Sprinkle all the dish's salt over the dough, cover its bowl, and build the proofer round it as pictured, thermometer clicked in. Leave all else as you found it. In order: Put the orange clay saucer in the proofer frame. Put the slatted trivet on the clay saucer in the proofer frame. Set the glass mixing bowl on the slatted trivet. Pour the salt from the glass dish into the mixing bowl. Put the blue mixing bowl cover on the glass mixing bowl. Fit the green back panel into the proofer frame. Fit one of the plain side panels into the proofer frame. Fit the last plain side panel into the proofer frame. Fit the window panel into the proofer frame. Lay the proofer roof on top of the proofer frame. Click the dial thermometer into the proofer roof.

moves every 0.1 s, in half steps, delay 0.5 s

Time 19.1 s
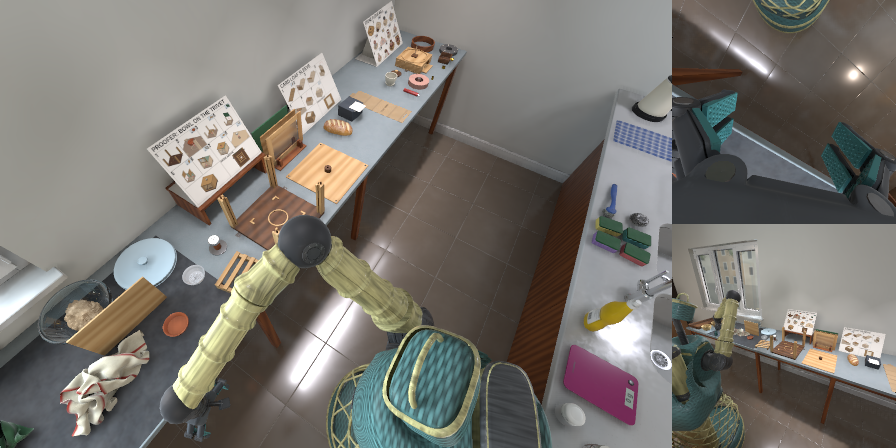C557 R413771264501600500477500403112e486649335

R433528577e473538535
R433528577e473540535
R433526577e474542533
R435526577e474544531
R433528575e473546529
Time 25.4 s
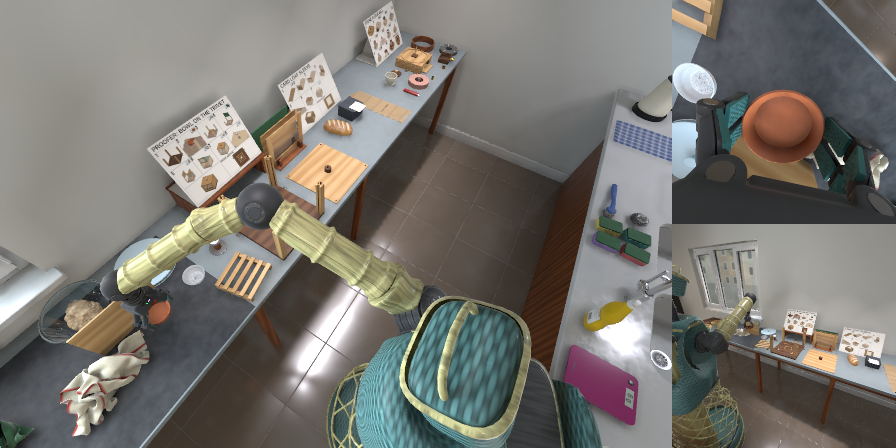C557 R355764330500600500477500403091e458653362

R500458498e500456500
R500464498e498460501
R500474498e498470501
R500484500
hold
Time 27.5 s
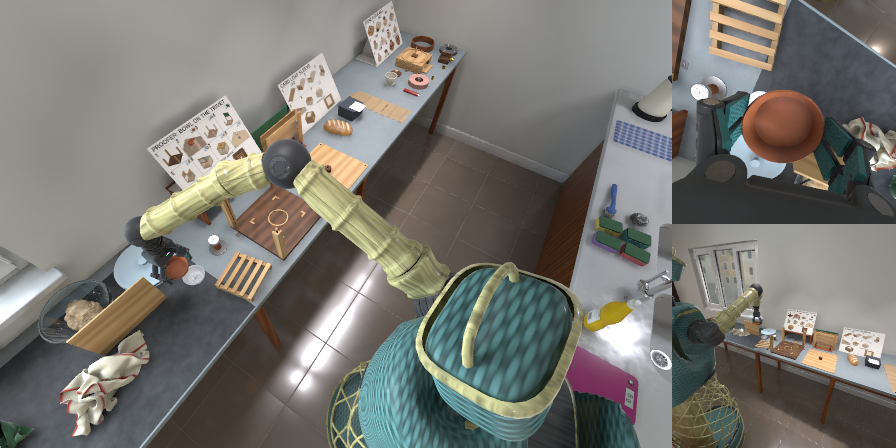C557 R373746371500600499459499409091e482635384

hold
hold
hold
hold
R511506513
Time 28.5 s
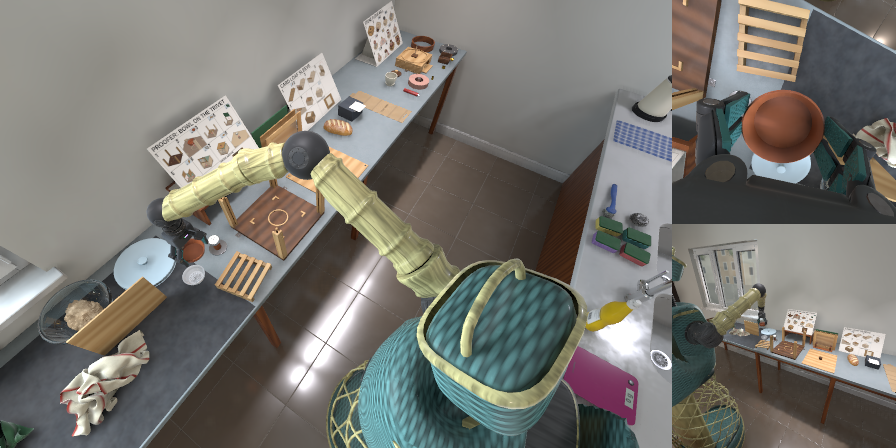C557 R379746379500600500455500411091e486634386

R562544576e542514551
R563544574e541514546
R561542576e541516546
R561544576e539518544
R561544576e540518542
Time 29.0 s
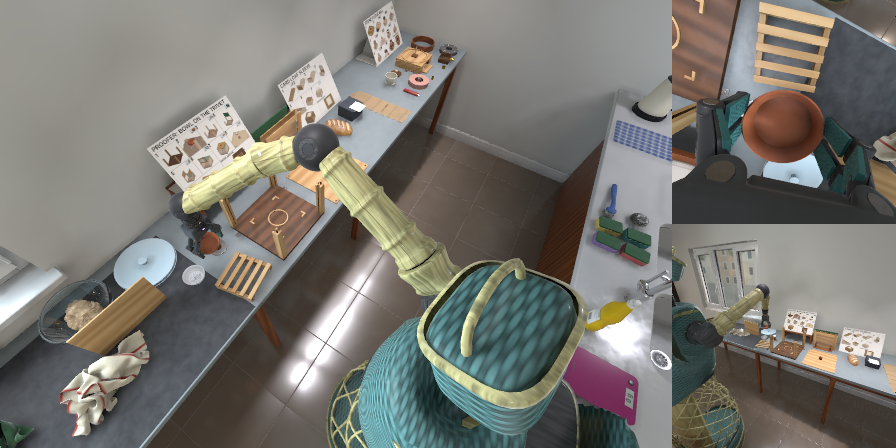C557 R390755395500600500455500411091e495636398

R561544574e540522542
R561542574e542526542
R561542576e540526540
R561544576e540528538
R559542575e541528536
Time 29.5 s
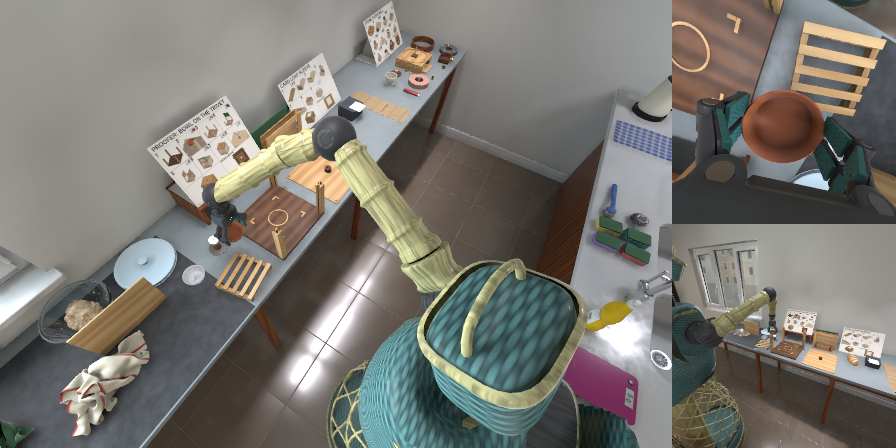C557 R407768415500600500455500411091e506641410

R559542573e539530534
R559542573e539532534
R556540568e536530529
R550534561e531524524
R535524543e523520518
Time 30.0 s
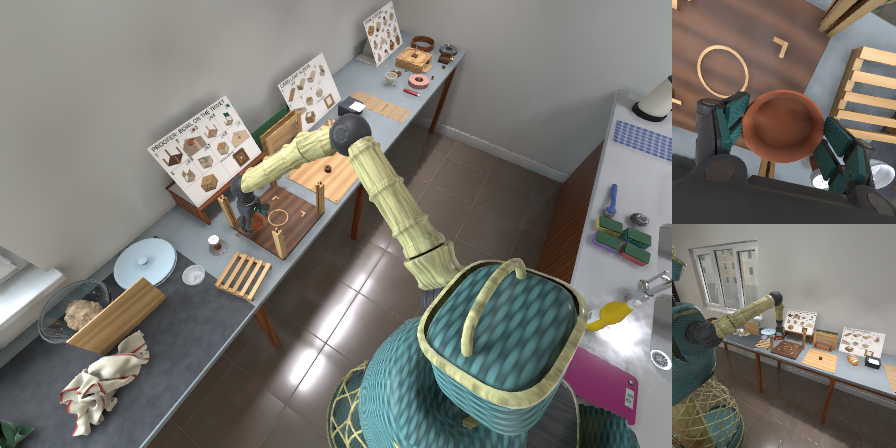C557 R423780436500600500455500411091e518648421

R523514526
R510504510
R505498503
hold
hold
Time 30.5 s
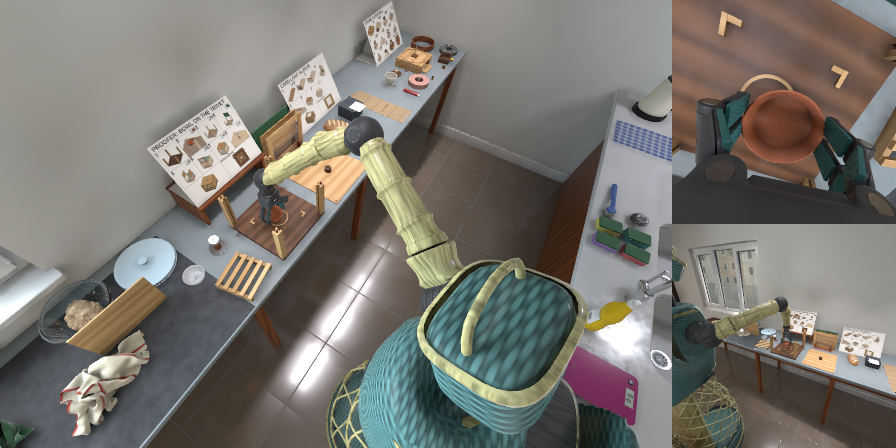C557 R437790454500600500455500411091e527656428

R497498497
hold
R498508500
R498524501
R496534501
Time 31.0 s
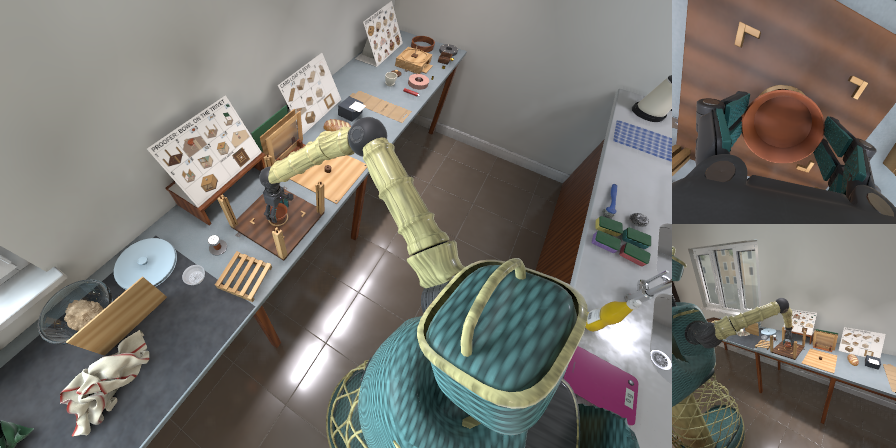C557 R440792457500600500455500411091e528657429

R496534501
R498528500
R498520500
R500514498
R500506498
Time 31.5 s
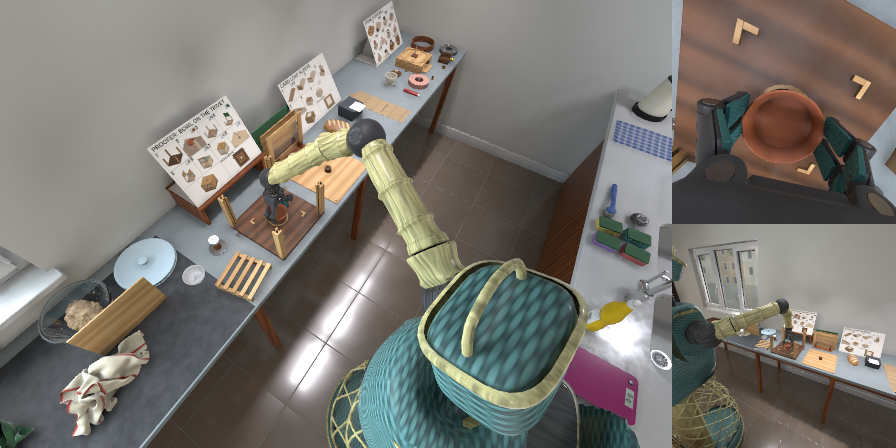C557 R439795457500600500455500411091e526660429

hold
hold
R500502498500500500519
hold
hold
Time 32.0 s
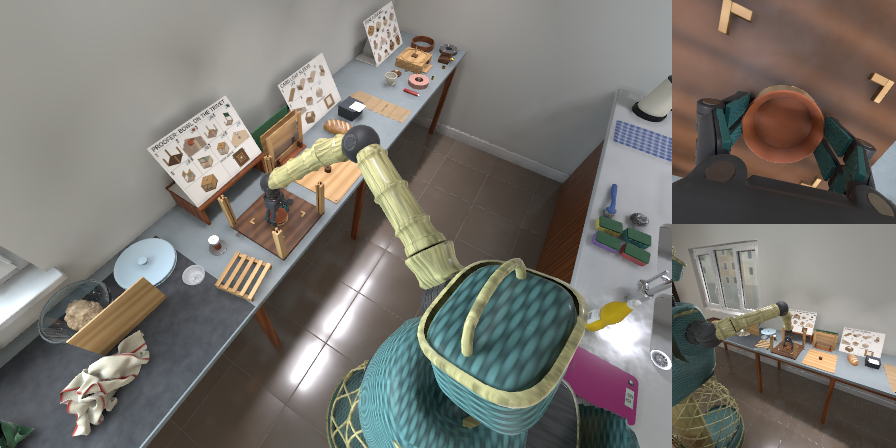C557 R438802457500600500455500411091e524663429

hold
hold
hold
hold
hold
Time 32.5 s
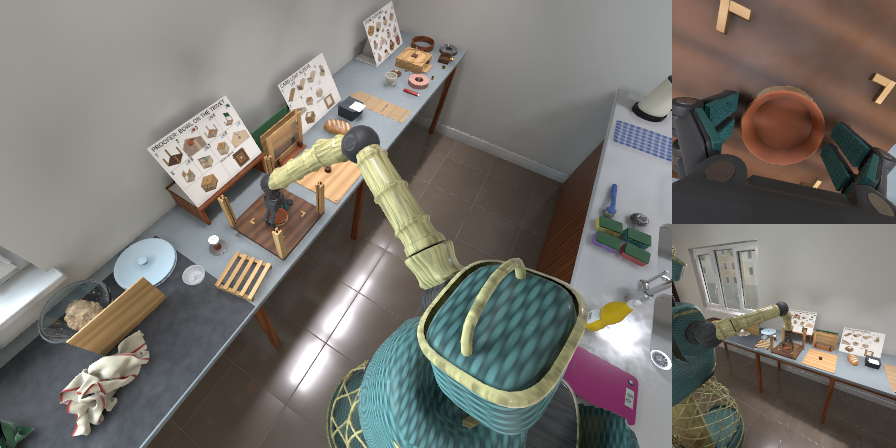C557 R439802457500600500455500411110e523664429

R500496498
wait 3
R500478500e510490502
R500454498500498500497e518474502
R496438489500494500500e517462498
R493438478500490500488e513460495
R486446464500478498500e508466494
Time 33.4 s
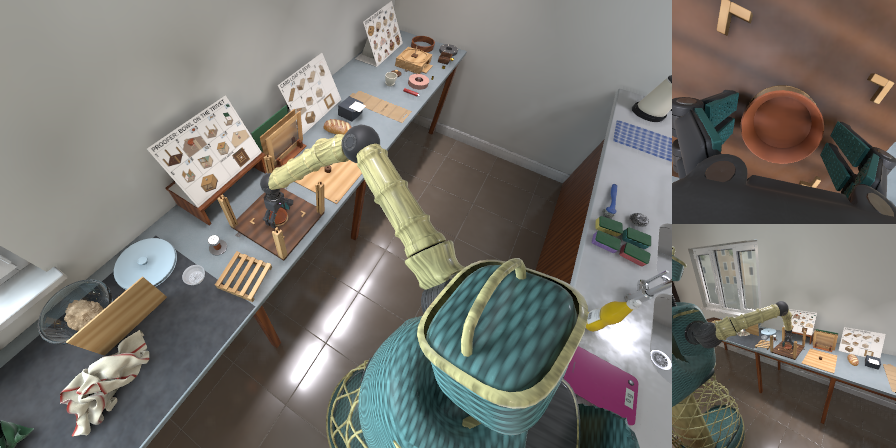C557 R439802457500600500455500411110e524663429

R482456453500468498479
R480462444500466500500
R480462444500466500491
R480462444500464500500
R477462441498464500491
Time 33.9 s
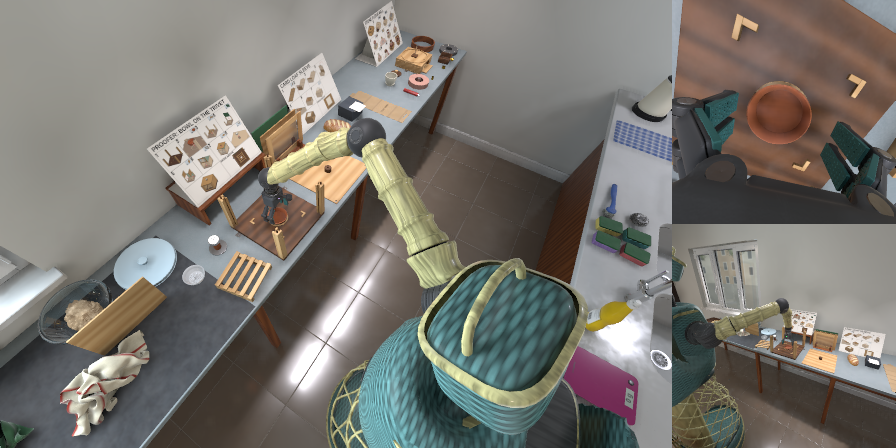C557 R438789454499600500460500408107e528654428

R478464444499464498500e497484493
R479466448500464500491e499486494
R482470453500464500500e499486494
R484474453500466500492e496488493
R479476440500468500500e486488489
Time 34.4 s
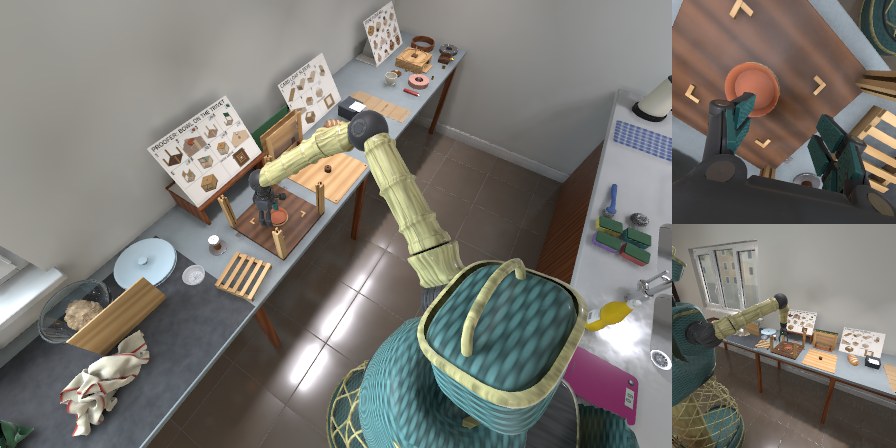C557 R432779440500600500492500400076e527647425

R472482426498468500493e479490485
R473488430500466500500e477492484
R482496446500466500492e480500489
R482498453500466500500e483504492
R482500453498466500492
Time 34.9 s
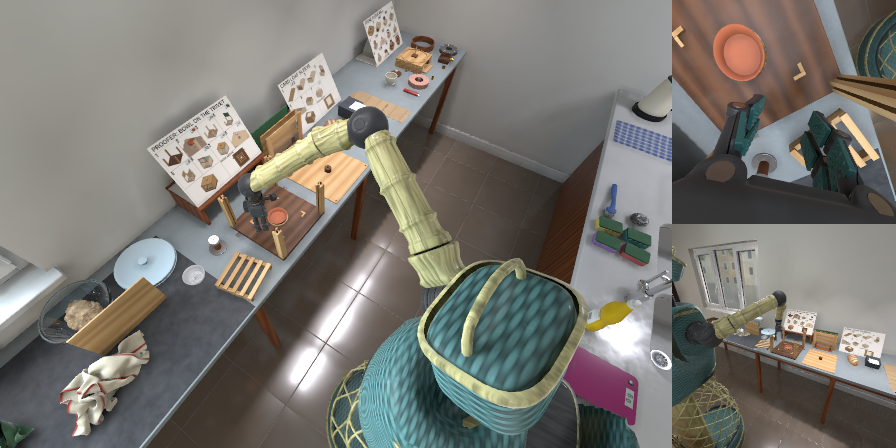C557 R428771426500600500525501403054e525643423

R482504446498464500500
R480510446500464500494
R480516446500464500500
R480526446500466500500e469522491
R481546442500466500500
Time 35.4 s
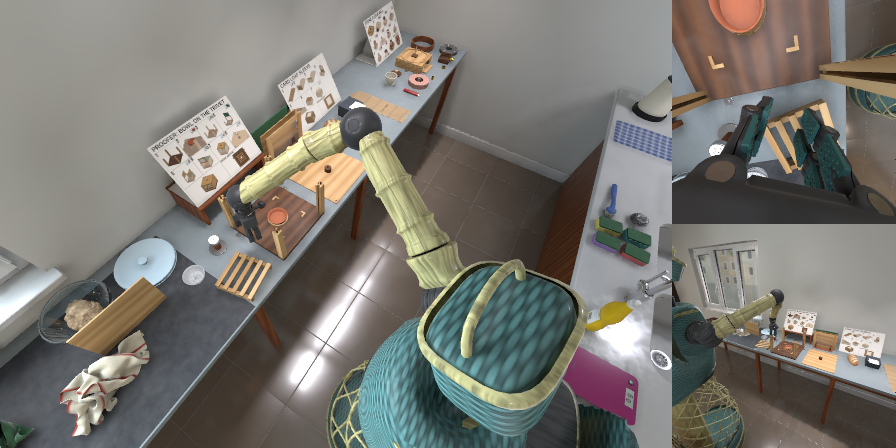C557 R421769410500600500554500416036e520642420

R479562442500464500500
R478570444500466500500
R481572448500470500500e455548483
R486558462500476502500
R493540476500484502500
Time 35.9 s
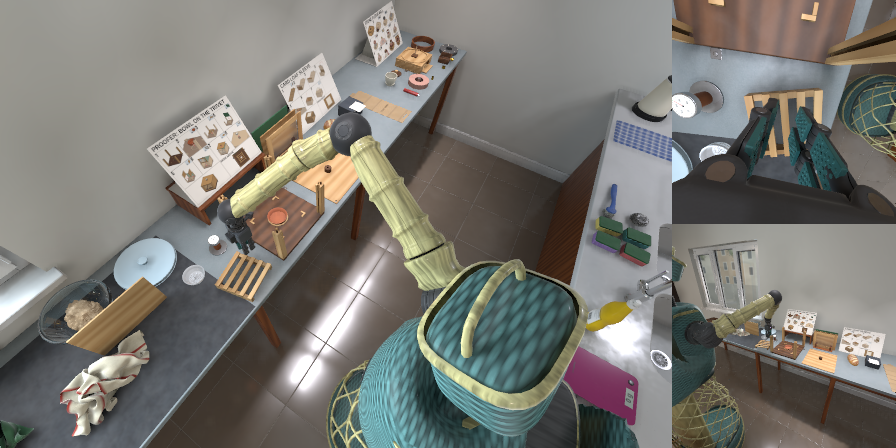C557 R416774396500600500579500438025e511647416

R497518487500492502500
hold
hold
hold
R497518497
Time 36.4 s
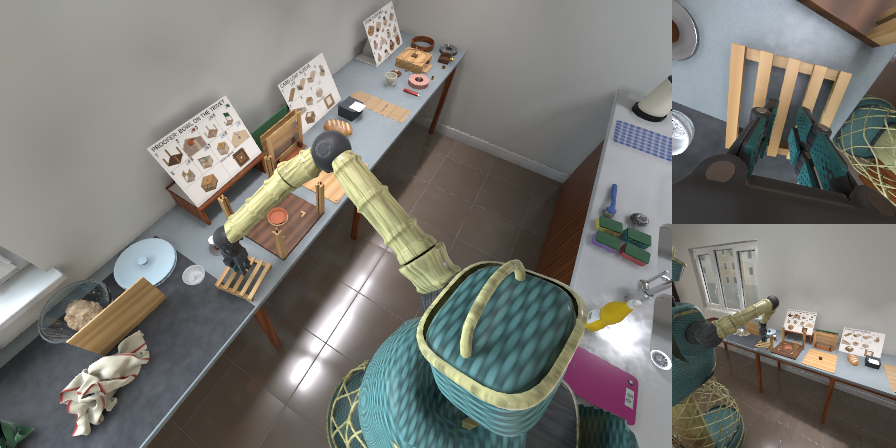C557 R411791383501600500593500462025e500657412

R496536493500498500500
R497542493
R499536498e490526500
R502520500
R502506500
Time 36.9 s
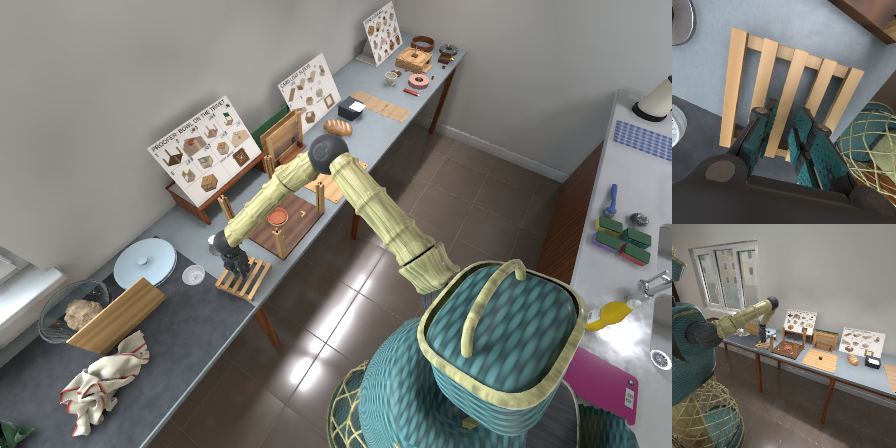C557 R411793382500600500593500464025e499659411

R498498500
R499498498500500500484
hold
hold
R500500500
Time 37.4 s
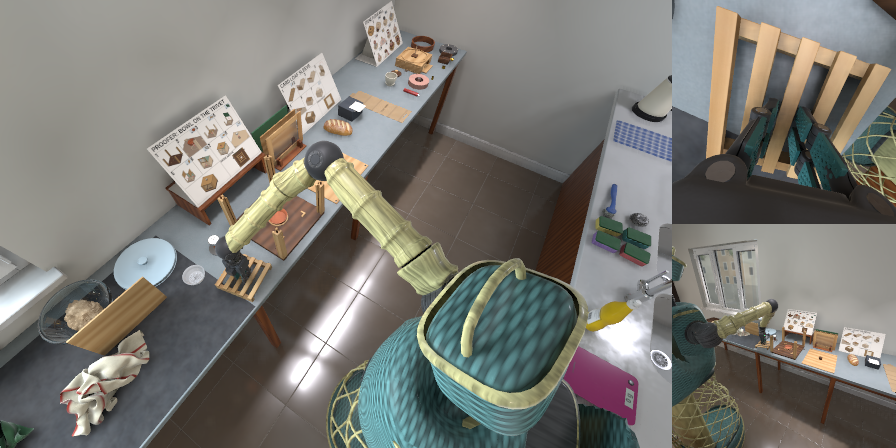C557 R411801381500600500594500465025e496664411

hold
hold
R500476500
R499452506
R494434525500504500500
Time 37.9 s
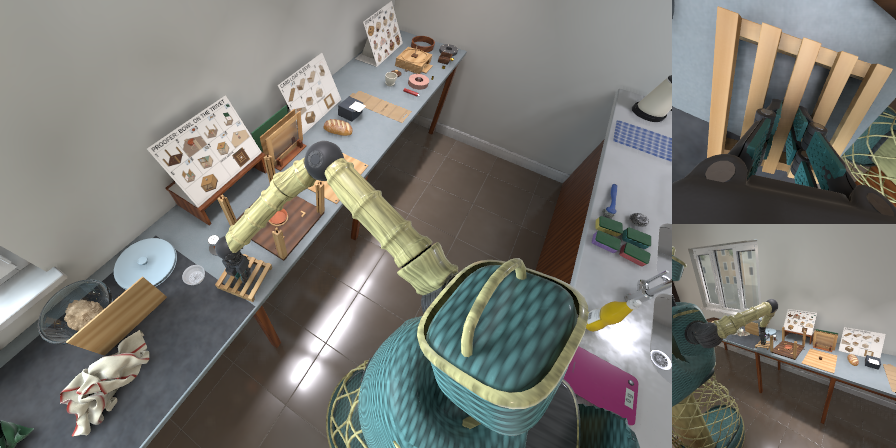C557 R411801381500600500594500465017e496664411

R491430549500506500500e533474518
R486428571500508500500e538480523
R485436585500510498500e534488522
R483442591500512498500e528494519
R487452593502512500500e527498518
R511472593502512500500
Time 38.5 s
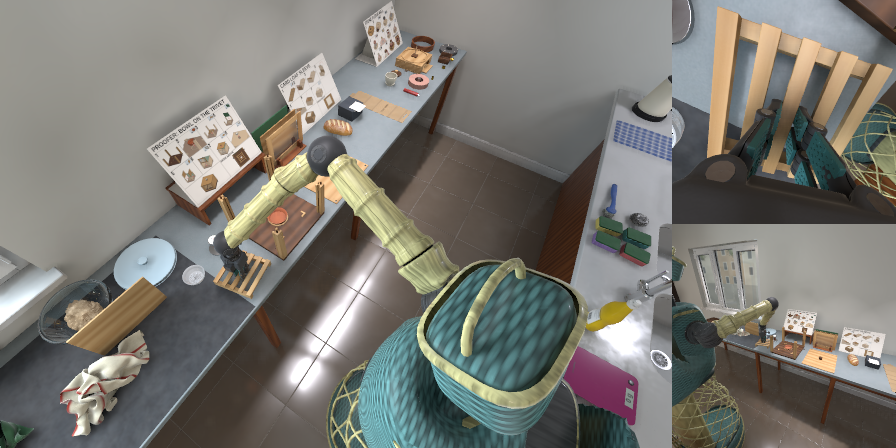C557 R410791385500600500593500463017e501657413

R542490594500514500500
R561500592500514500500e561502539
R563502591502512500500e563504537
R562518586502508500500e556512533
R559534581e548524532
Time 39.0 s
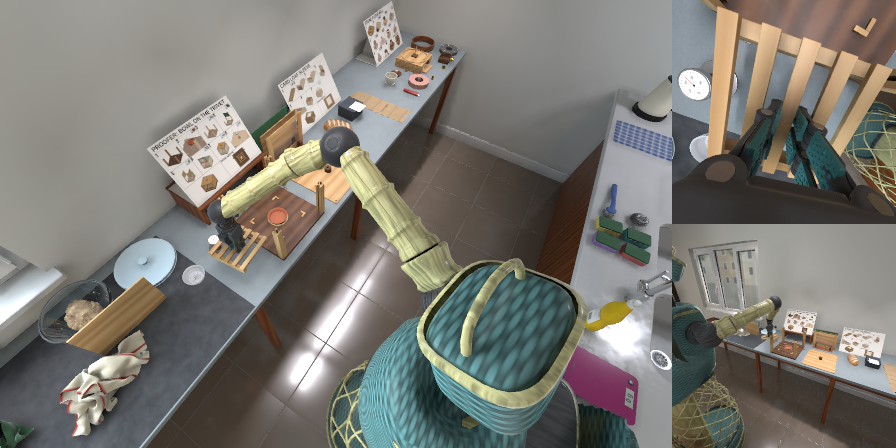C557 R406776408500600500589500455017e510655419

R557542581e544532531
R559544581
R560540579
R556536570
R541526555
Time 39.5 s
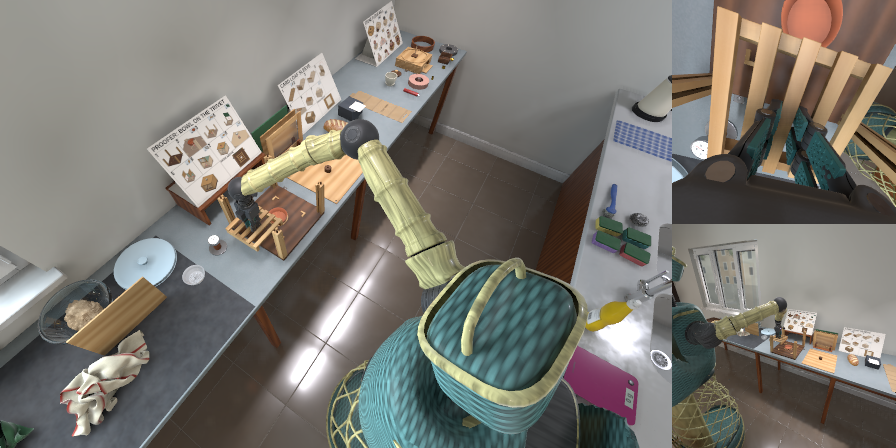C557 R422778433500600500584500446017e526658428

R524516536
R510506517
R503500503
R502498499
hold
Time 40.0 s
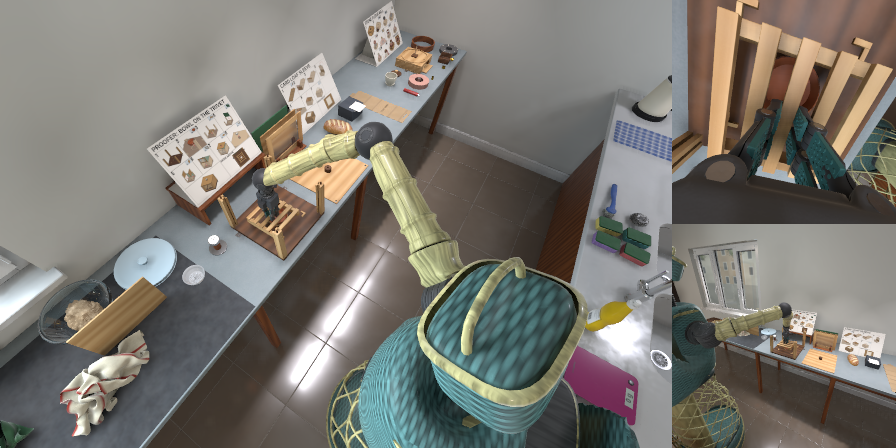C557 R437790454500600500584500446017e536666434

R499498498e503508503
R491508494e494514501
R488518491
R489522493
R497518497
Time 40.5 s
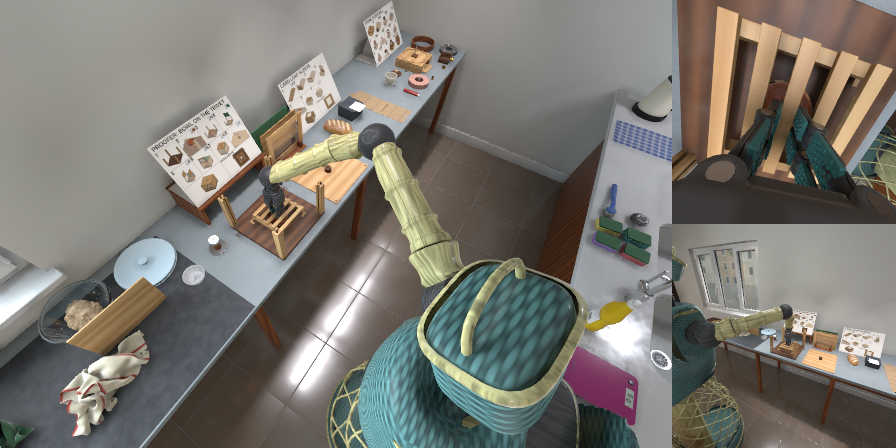C557 R439792458500600500584500446017e537666435

R502510499
hold
hold
hold
R500500500500500500510
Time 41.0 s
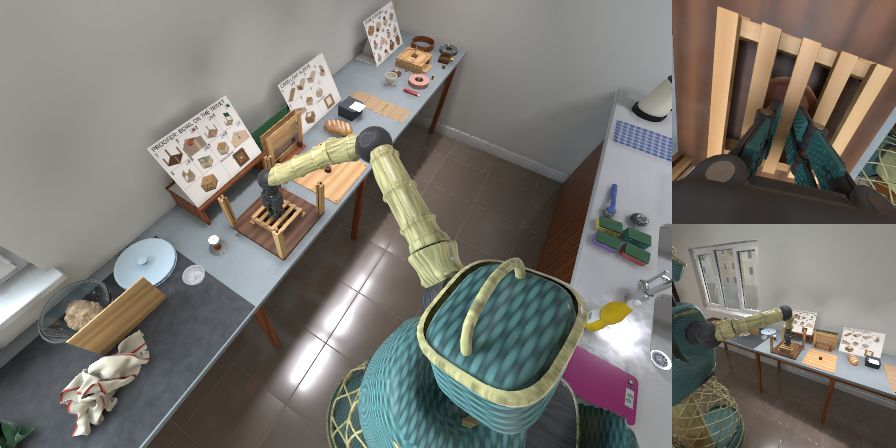C557 R437796457500600500584500446017e534670435

R500500500500500500507
hold
R499498498
hold
hold
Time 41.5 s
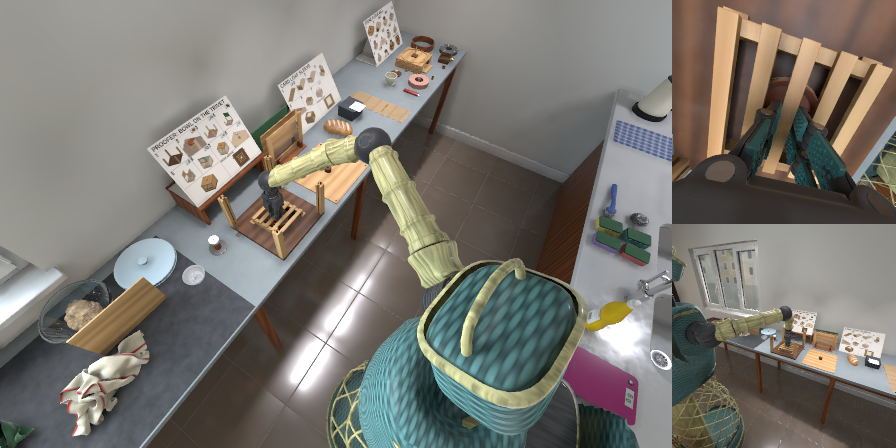C557 R437797457500600500584500446017e534670435

hold
R500476498
R499452496
R492436480500496500500
R487436458500490500503
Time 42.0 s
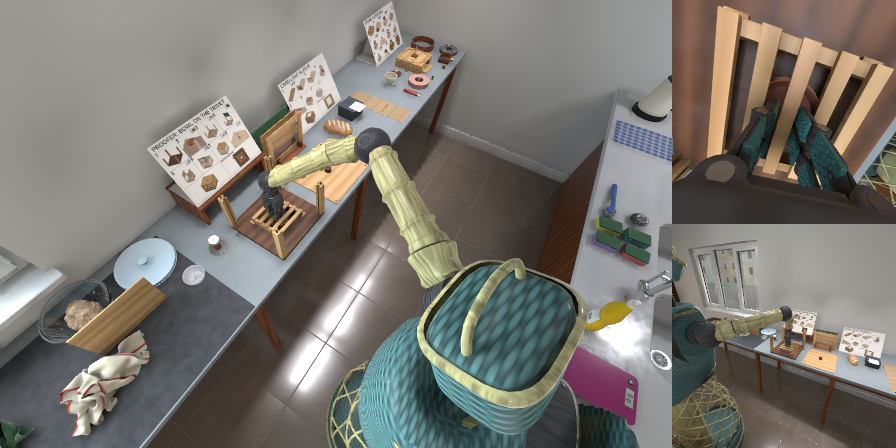C557 R437797457500600500584500446024e534670435

R476446433501484502500e504462493
R469456411501480504500e494468490
R465462402501478504500e485468486
R465460402501478504504e481466483
R465460402501478504500e477470482
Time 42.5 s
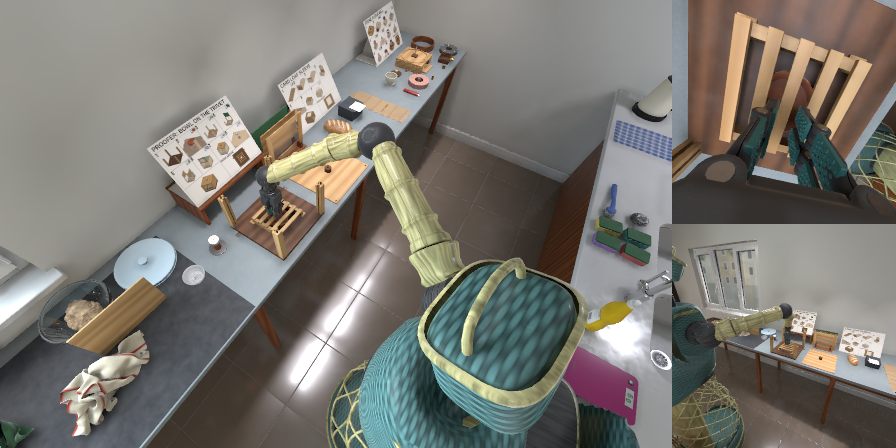C557 R436785452499600500586501449027e536662434

R467462402501480504500e476470480
R463462401501478504500e472468477
R465462402501478504503e472470477
R472460399501478504500e476472478
R483462397501478504500e480472479
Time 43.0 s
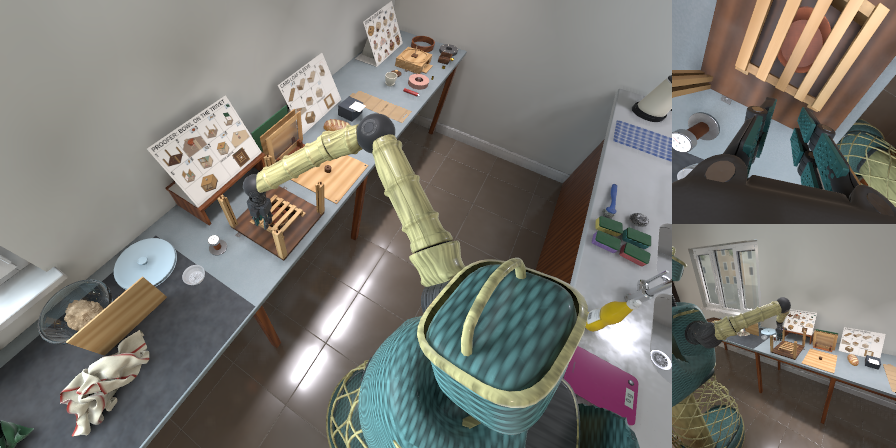C557 R427774427495600502594505467031e533653430

R491460395499478504500e486470480
R499460397499478504500e491470484
R509462397499478506500
R515462399499478506503
R518462397497478503500
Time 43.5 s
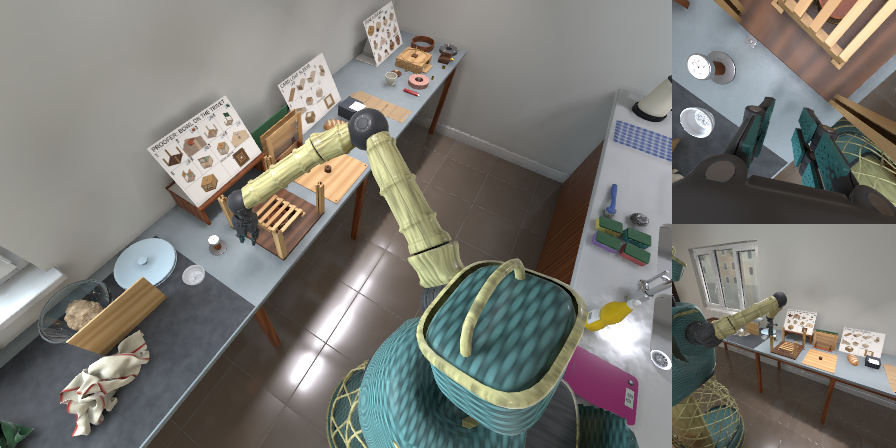C557 R420764401490600502599510487034e526645424

R516462397497478503500e494472482
R516462397499478504500e492476482
R517462401499478504500
R516464403497478503500
R515466409497480503500
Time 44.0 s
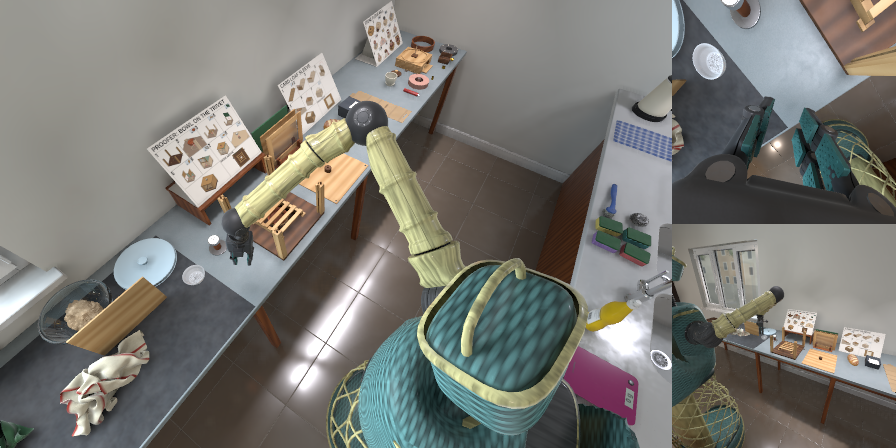C557 R422753373486599499599514507037e524635418

R511474433499486504503e490484483
R506484456500492502500
R503494478498496500500
R501498494498498500500
hold
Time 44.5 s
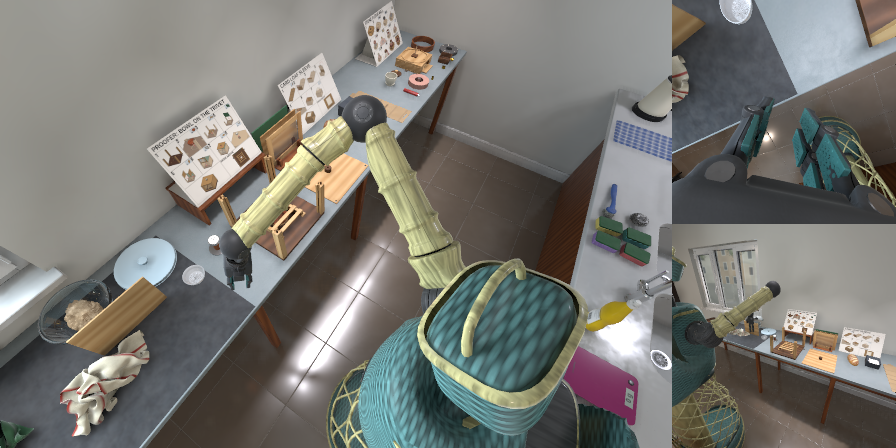C557 R427744347482598495595518527037e521627412

hold
hold
hold
hold
hold
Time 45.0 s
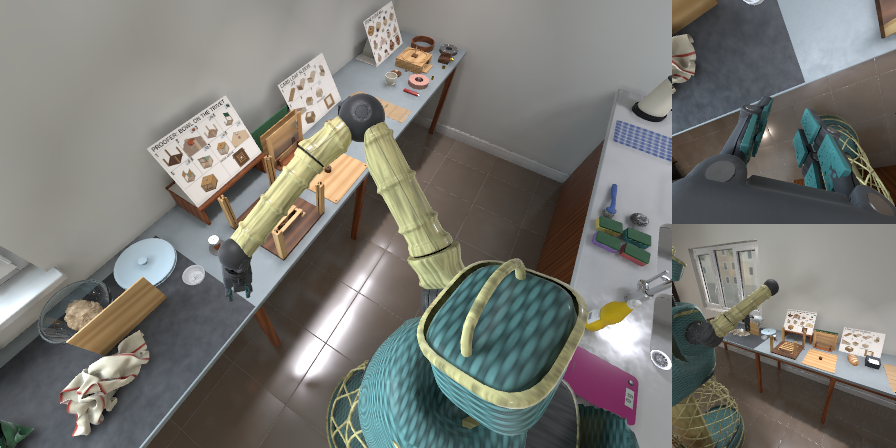C557 R428741341482598494593519531040e520626411

B505500506
B514500516
B523501528
R490506498 B533501539
B541502548
B548502558
B555503565
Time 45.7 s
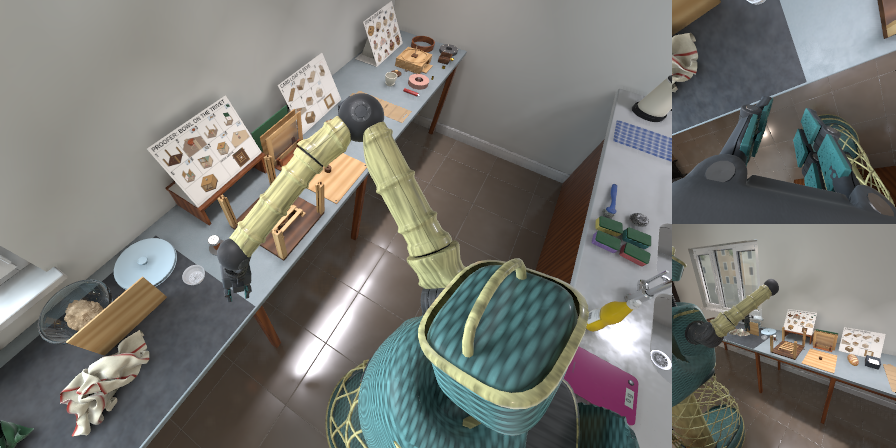C557 R425741339481598494592520533040e514626411

B560504571
R495502497 B562504574
B563504574
B564504575
B562504573
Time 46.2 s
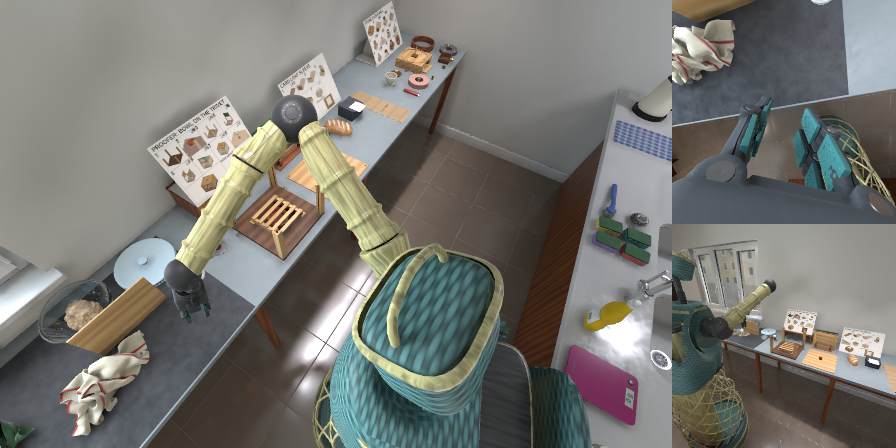C557 R390741318483598490584520550040e464626406

B557504568
R502500499 B551503561
B545503552
B538502544
B529501533
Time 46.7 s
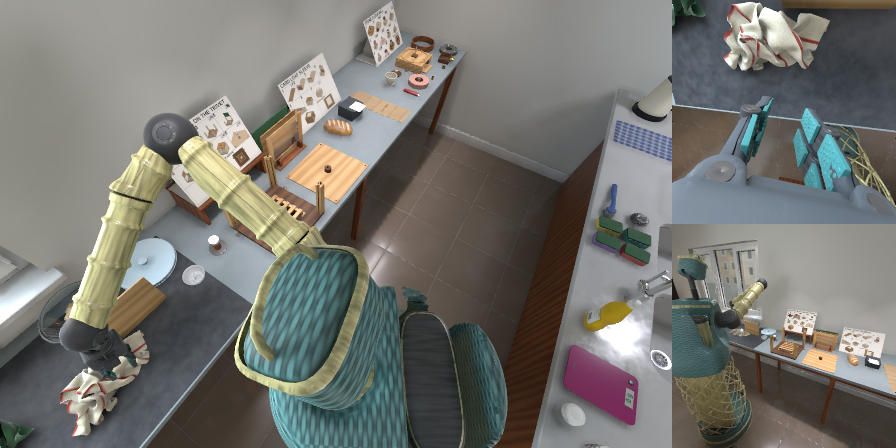C557 R347742276487598486567519571040e395626381

R501498502 B520501523
R505496505
B502501499
B501501491
B501501482
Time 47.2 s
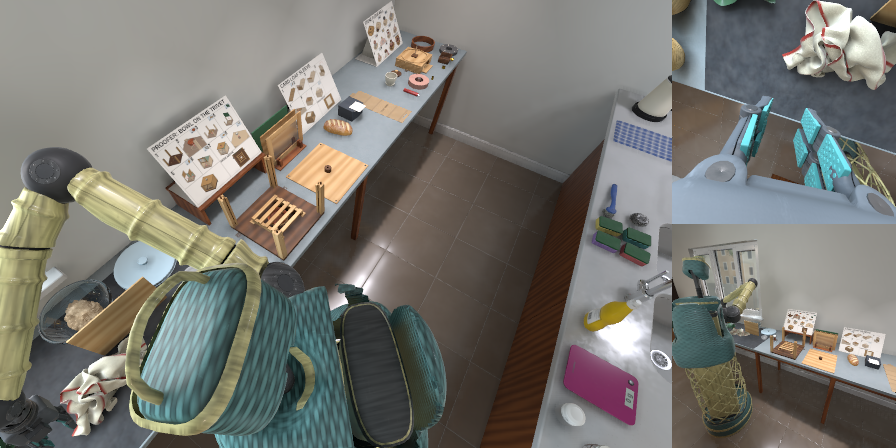C557 R327742243490598484553519583040e354626355

B501501472
R499500504 B502501463
B502501455
R501498502 B502500448
B504500441
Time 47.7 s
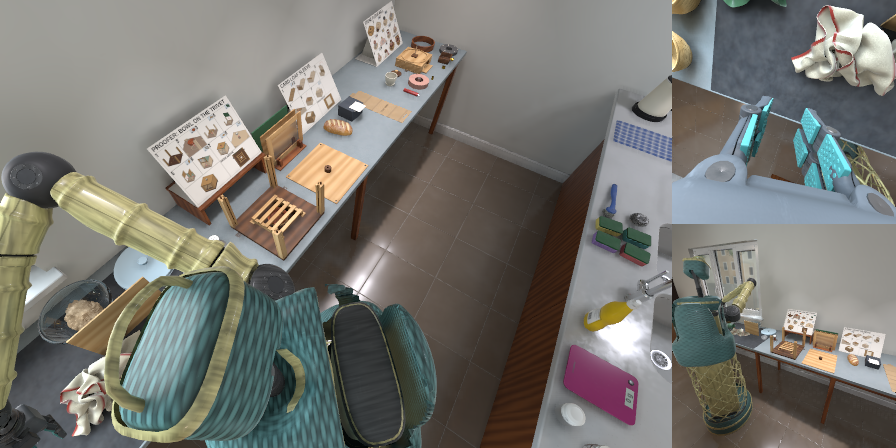C557 R324741244489598484554519582040e353626356

R500500500 B505500435
R500500502 B505500429
B505500425
B505500422
B505500418
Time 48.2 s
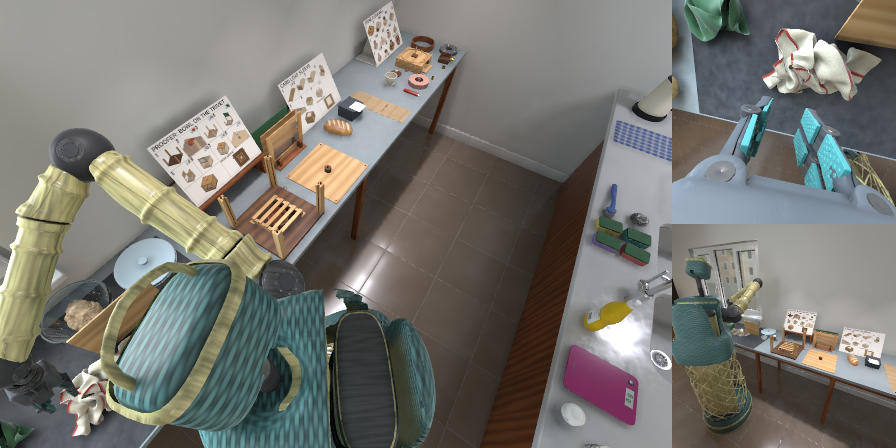C557 R321741273487598486567519571040e369626378

B506500417
R502500500 B506500417
B506500416
B506500417
R500498498 B505500420
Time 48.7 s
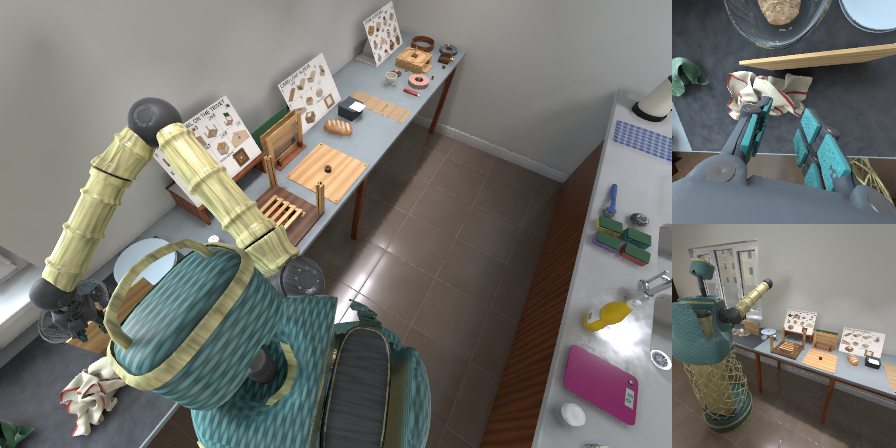C557 R327742320483598490585519550040e403626407

B505500423
B505500428
B505500432
R499500498 B505500438
B504501445
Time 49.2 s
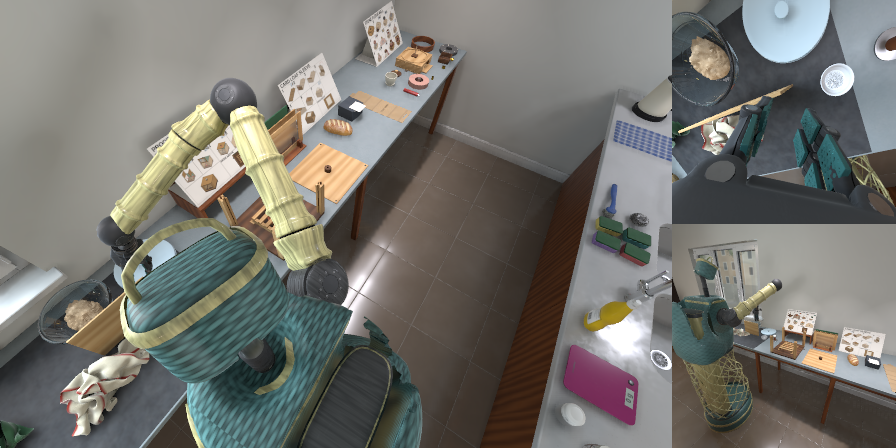C557 R348742366481598496596519522040e446626427

B503501452
B503501461
R499500498 B503501469
R496500499 B502501477
R496500499 B501501486
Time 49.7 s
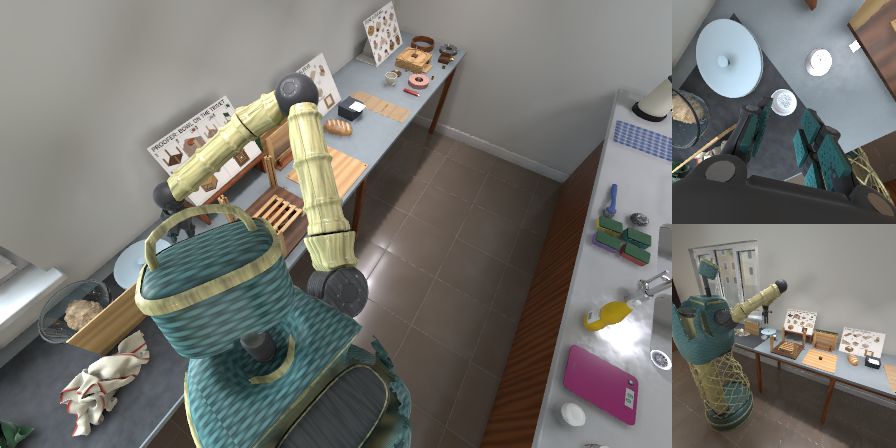C557 R374742397480598500598520498040e484626432

R497500497
hold
hold
hold
hold
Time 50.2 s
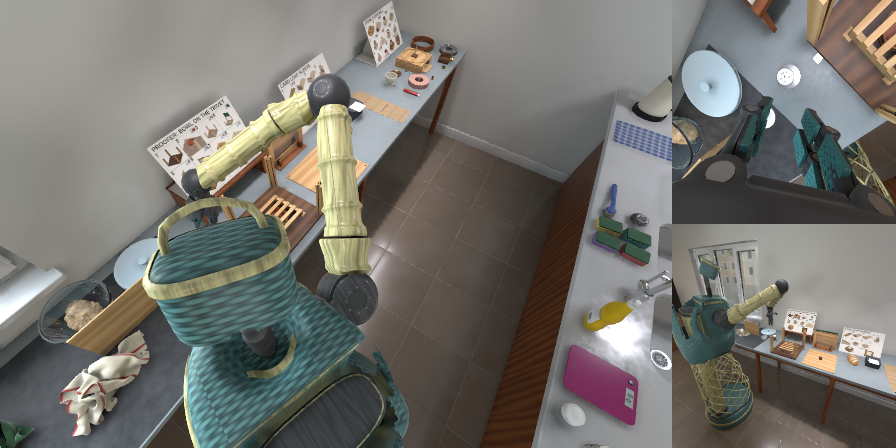C557 R387742408481598502597520487040e500626431

R497500497 B500500500
R480506489500494502500
R460514478500488502500
R436524465499482504500e434522501
R416530456501478506500e418530500
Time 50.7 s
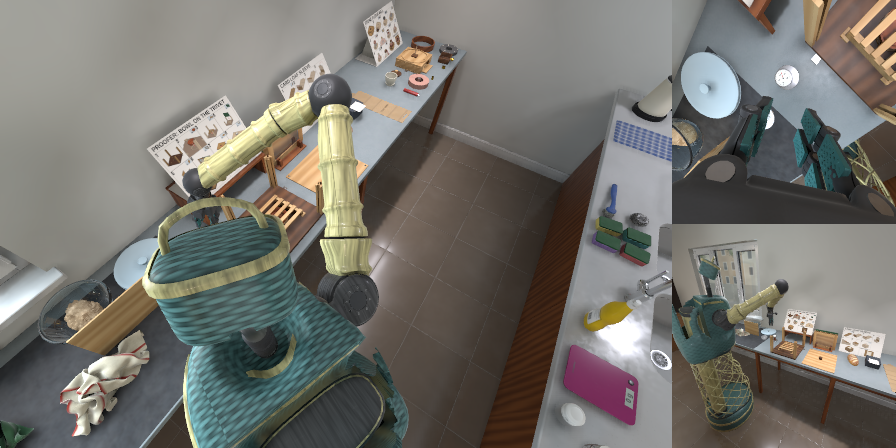C557 R387742408481598502597519487040e500626431

R407534450501476506500e410536498
R403534447501474506500e407540495
R405534449501474506500e411546494
R403534449498472508500
R403534449498472508500
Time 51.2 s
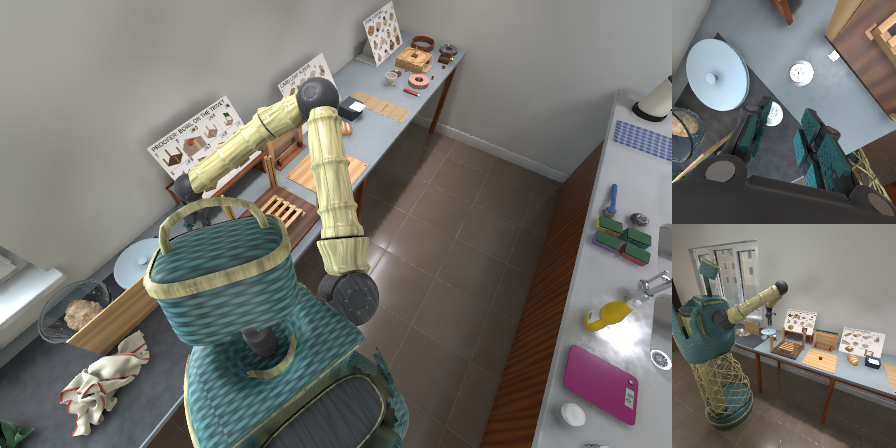C557 R374746401478598500598522499040e487630431

R405532449500474508500e418550483
R405532447500474508500e422558484
R405534449498474508500e424564482
R405536449496474507500e423568478
R405536449498474508500e426570475
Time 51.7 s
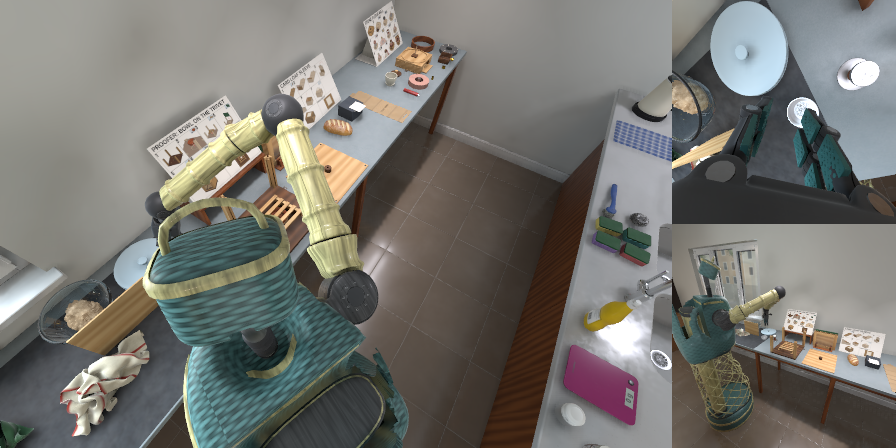C557 R348756387474596493594527523040e462642429

R403534449498474508500e429574471
R405534449498474508500e428576465
R408534452496474507500e433576462
R414530453497476505500e436574458
R432524464499482506500
